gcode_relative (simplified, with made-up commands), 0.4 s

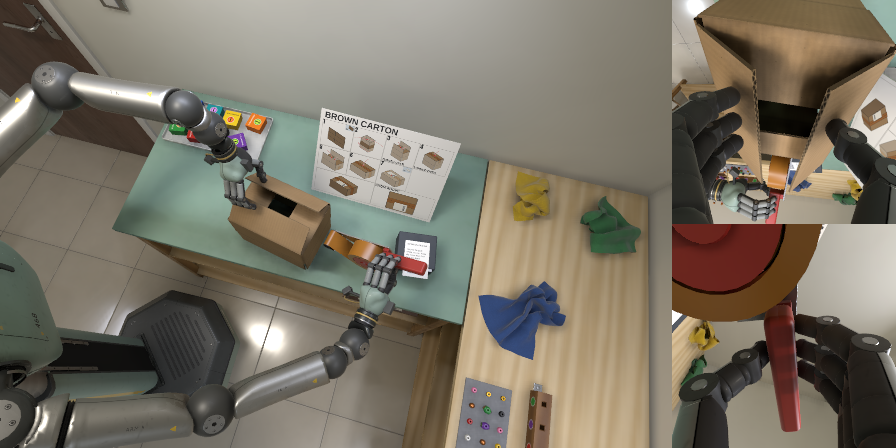R 876 -309 218, 85 53 2, -28 41 87, 16, tips 0 -18 145, 23 15 146, 0 15 146, -23 15 147. L 660 56 253, 10 -35 -93, 84 53 -10, 72, tips 0 46 145, 23 -44 147, 0 -44 147, -23 -44 147. Base. Camera 614 -453 1224, 18 29 -94, 85 -53 0

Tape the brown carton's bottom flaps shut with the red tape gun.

T1 G91 G1 X-13.9 Y20.6 Z-1.3 A0.0 B0.0 C0.0 S0.8
T2 G91 G1 X-1.5 Y0.0 Z-38.2 A0.0 B0.0 C0.0 S72.3
